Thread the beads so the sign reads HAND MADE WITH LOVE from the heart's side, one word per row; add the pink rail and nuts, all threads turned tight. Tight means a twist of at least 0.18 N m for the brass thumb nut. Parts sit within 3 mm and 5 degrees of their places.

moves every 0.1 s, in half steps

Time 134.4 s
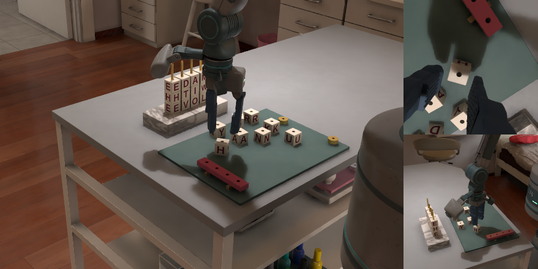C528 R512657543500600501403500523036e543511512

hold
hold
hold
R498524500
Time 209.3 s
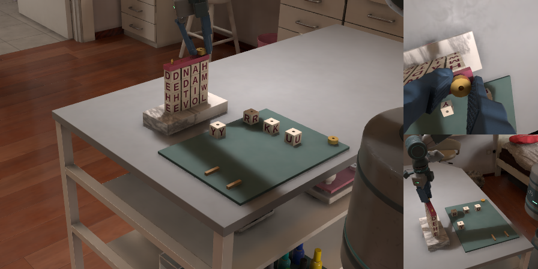C528 R506629601519598504597481517024e546532530

R496504496500550500500
R494504492500580500500
R492504490500604500500
R490504490500618500500
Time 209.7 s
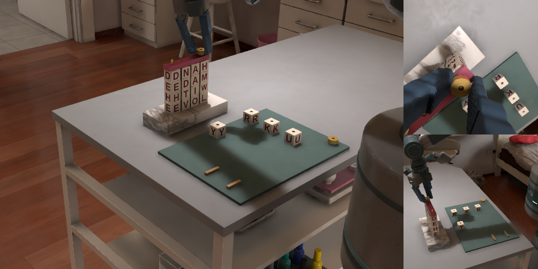C528 R506629599518598494593481467024e546536532

R486504490500620502500
R484504492500620502500
R482504496500620502500
R482504498500620502500
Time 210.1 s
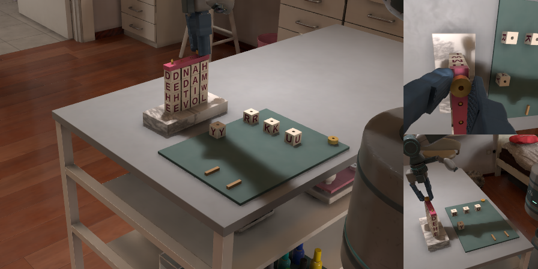C528 R504629597508598483536481409024e549538535

R480504502500618502500
R480504504500618502500
R482504508500618502500
R482504510500620502500
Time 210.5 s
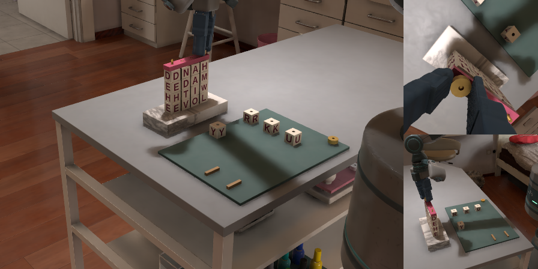C528 R501629597492598483455481413024e552532535

R484504514500620502500
R486504516500618502500
R490504516500618502500
R492504518502618500500
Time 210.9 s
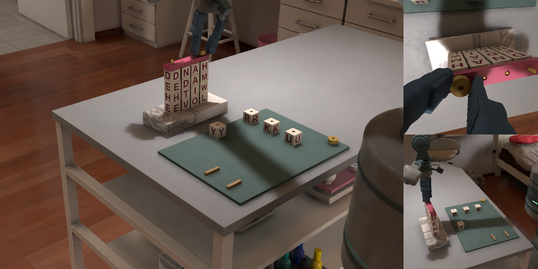C528 R499629599482598495405481477024e555525533

R496504518502618500500
R498504516502616500500
R502504516502614500500
R504504514502614500500
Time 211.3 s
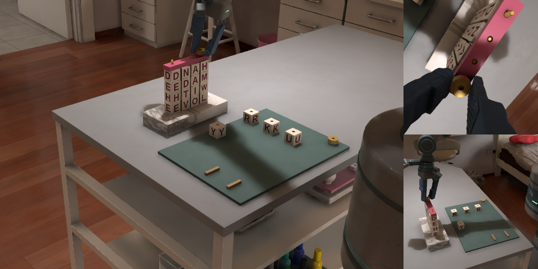C528 R500629602485598510419482555024e554520529

R506504512502612500500
R506504510502612500500
R508504508502612500500
R506504504502598500500
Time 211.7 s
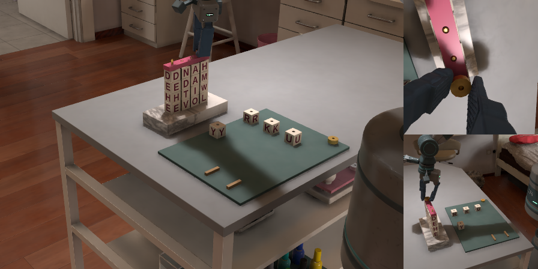C528 R502629603497598518484481597024e551520527

R504504502502576500510
R502504502500546500509
R498504502500520500500
hold
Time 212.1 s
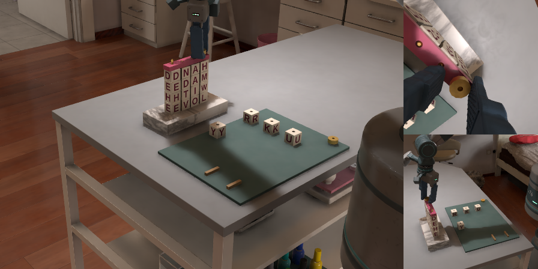C528 R503629604504598518521481596033e549522527

hold
R498502504
R498502506500496498500
R496502506500478498500
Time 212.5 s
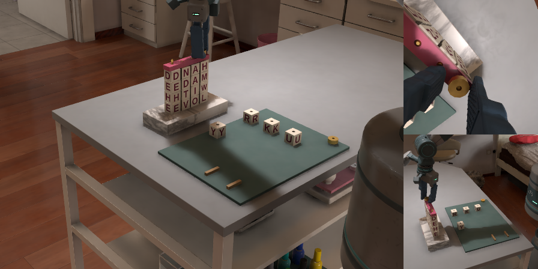C528 R503629604504598519519481596033e549522527

R492504504500456500500
R486504502500428500500
R482504500500406500500
R480502498500392500500
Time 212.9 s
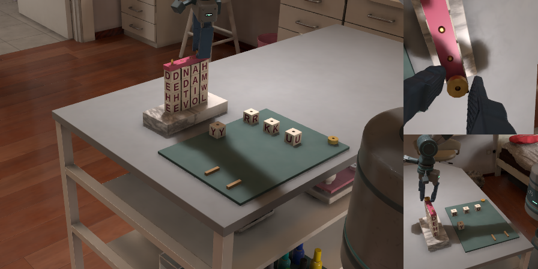C528 R501629604494598518465481592033e551520527

R482502494500386500500
R486504490500384500500
R486504488500382500500
R488504486498382500500
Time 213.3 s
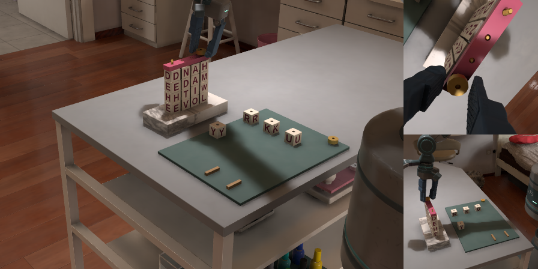C528 R498629602483598508409481536033e554520529

R492504484498380500500
R496504484498380500500
R500502484498380500500
R504504484498380500500
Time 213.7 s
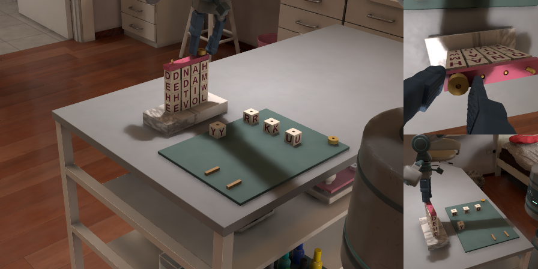C528 R499629598483598492413482455033e554525532

R508504486498380500500
R510504488498382498500
R510504492498382498500
R512504494498380498500
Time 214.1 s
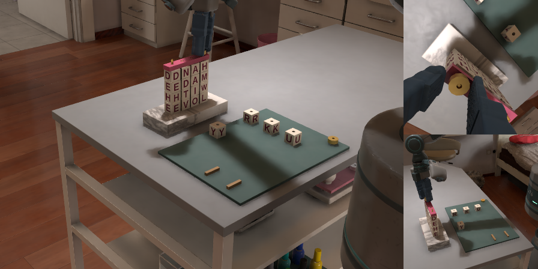C528 R501629596495598482476481405033e552532535

R516504498498380498500
R514502504500382498500
R514504508500382498500
R512504510500380496500
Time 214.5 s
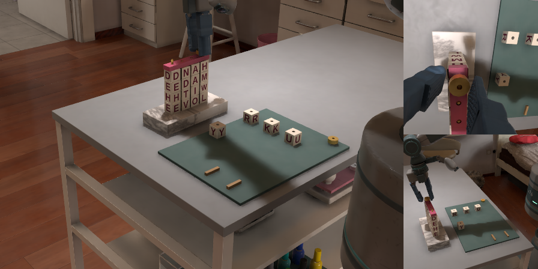C528 R505629597510598484556481419033e549537535

R510504514500380496500
R506504514502394498500
R502502514502416498500
R500502508500446498500
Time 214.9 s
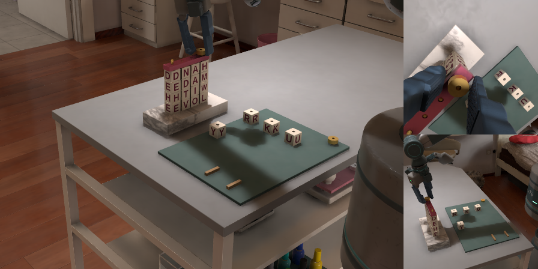C528 R507629599518598495595481474033e547535533

R496502506500476498500
hold
hold
hold
R494502502500488500500
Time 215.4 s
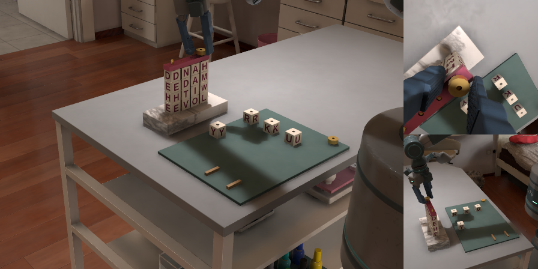C528 R507629599519598496596481479033e546535532

R492504504500476500481
R492504504500480500500
R494504504
hold
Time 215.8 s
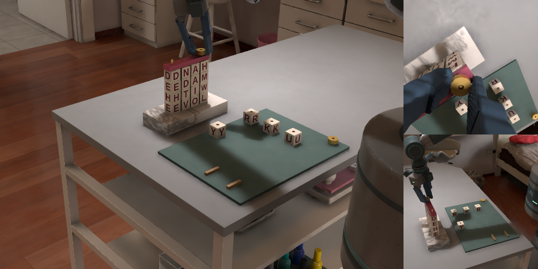C528 R506629599519598498598481491024e546535532

hold
hold
R496502504500504500500
R496504502500524500500
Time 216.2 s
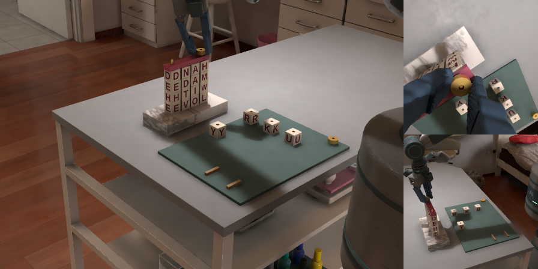C528 R506629599519598497597481489024e546535532

R494504498502550500500
R492504494502584500500
R490504492500608500500
R486504492500618502500
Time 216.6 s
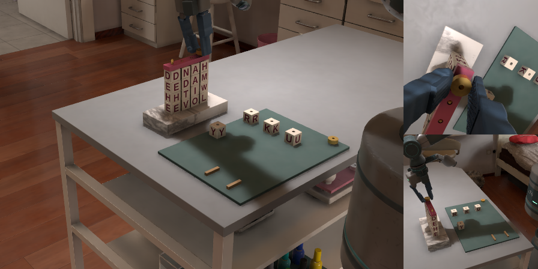C528 R505629597515598488573481434024e547538534

R486504494500620502500
R484504496500622502500
R482504500498622502500
R482504502500622502500
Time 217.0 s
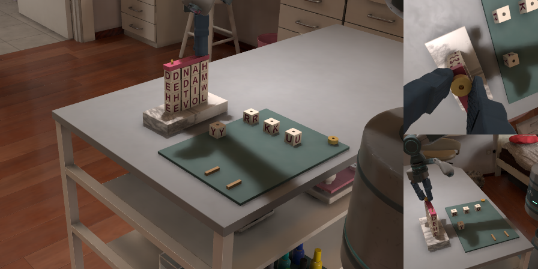C528 R502629596500598481498481402024e550537535

R482504504500620502500
R484504508500620500500
R486504510500620500500
R488504512500620502500
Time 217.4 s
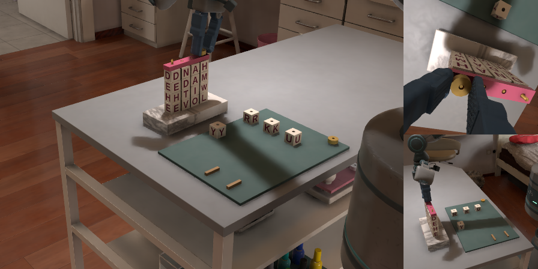C528 R500629598486598488424482438024e553529534

R490504514500620502500
R492504514500620502500
R494504516500620500500
R498504514500620502500
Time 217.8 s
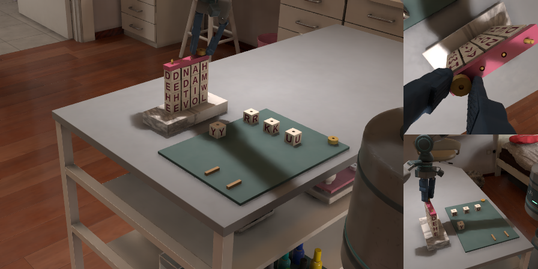C528 R499629601482598503403482517024e555522531

R500504514500618502500
R502504512500616500500
R504504510500616500500
R506504508500614500500
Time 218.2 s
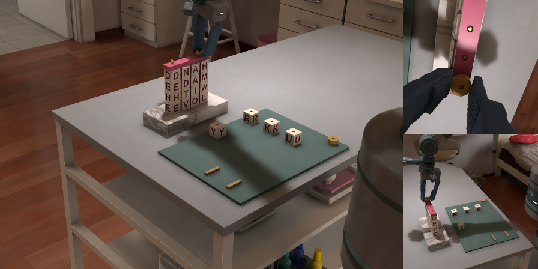C528 R501629603490598516447481583024e553519528

R506504506500612500500
R506504504500598500500
R504504502502576500500
R502504502502546498500
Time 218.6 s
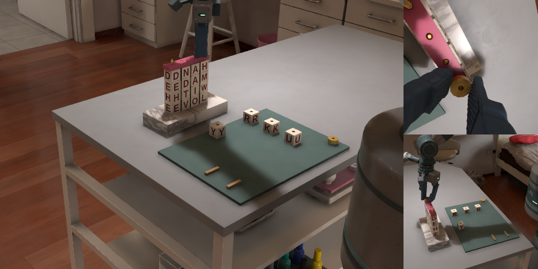C528 R503629604500598519506481598025e550520527

R498504502500520498500
hold
hold
R496504502500500500510
R496504502500500500506
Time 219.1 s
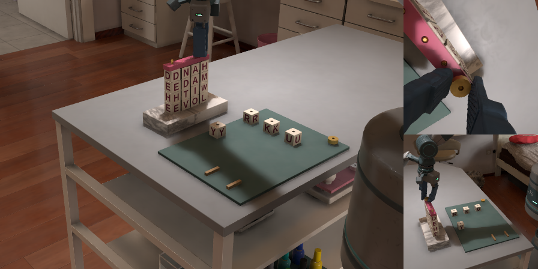C528 R503629604502598519510481598024e550521527

hold
hold
R496504502500492500500
R494504502500474500500
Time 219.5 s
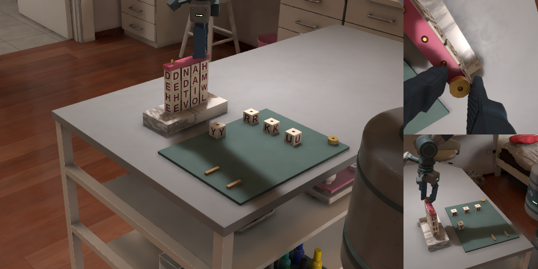C528 R503629604501598519506481598031e550521527

R492502504500456500500
R490502504500450500500
R490504502500456500497
R494510500500476500500
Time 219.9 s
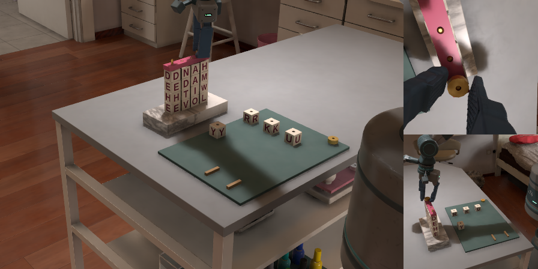C528 R501629604495598519475481595028e551520527

R496512500
R498512500500500500500
R496510500500500500487
hold
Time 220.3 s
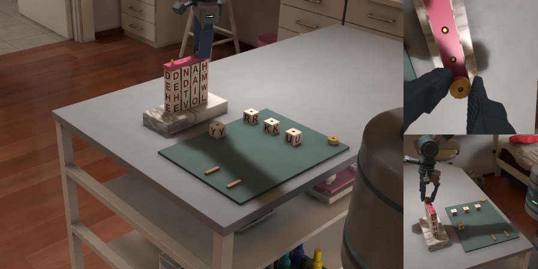C528 R502630603495598518474481595025e551520527

hold
hold
R496508504500506500500
R498508504500520500500
R500508504500532500500
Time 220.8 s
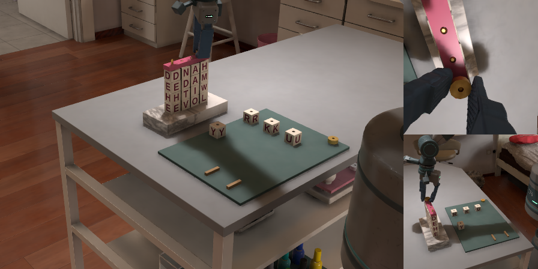C528 R502630604496598518479481596025e551521527

R502508504502540498500
R502508504502540498500
R500508502502534500500
R500508502502526500500
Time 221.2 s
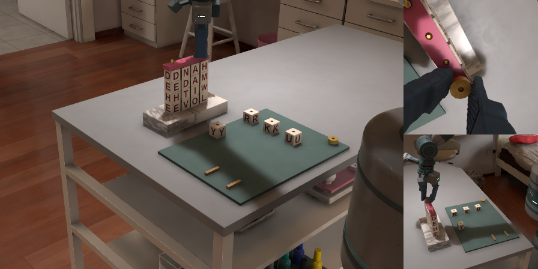C528 R503630604501598519504481598025e550522527

hold
hold
hold
R496506504500502500510
R496502506500502500504
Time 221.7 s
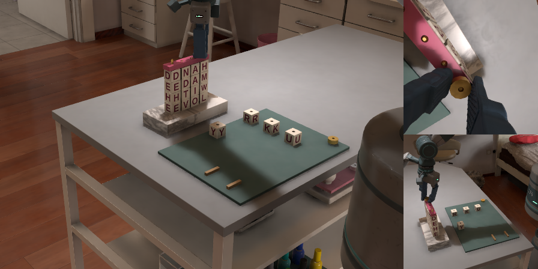C528 R503630604502598518509482598025e550522527

R496502504502500500500
hold
R496508496500498498481
R496506500
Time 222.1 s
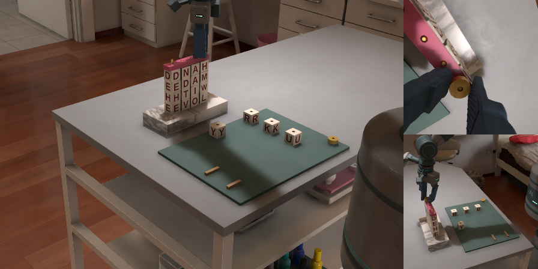C528 R503630604502598519509481598025e550522527

hold
hold
R496504504500502500500
R498504502500508500500
